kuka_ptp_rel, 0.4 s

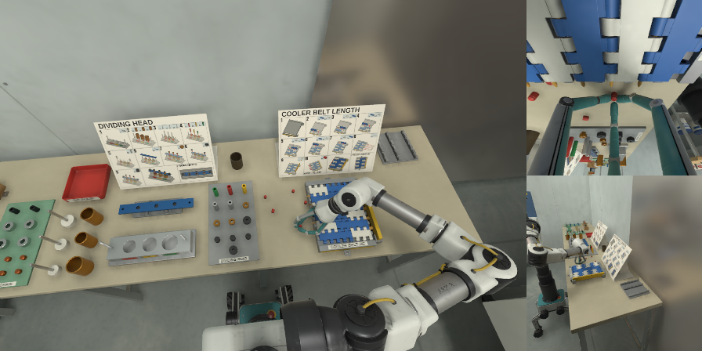R joints 56 78 -72 118 -78 61 61, 377 -184 18, 0 50 -87, -87 43 25, 7, tips 0 -12 199, 8 5 199, -6 4 198. Torso joints 365. Base. Head -6 60. Camera 67 -17 994, 49 -4 -87, -10 -99 -1

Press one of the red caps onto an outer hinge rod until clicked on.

GRIP(0.0)
SET_thumb({thumb_x 0.0, thumb_y 1.5, thumb_z -0.3})
SET_middle({middle_x 1.0, middle_y -0.8, middle_z -0.1})
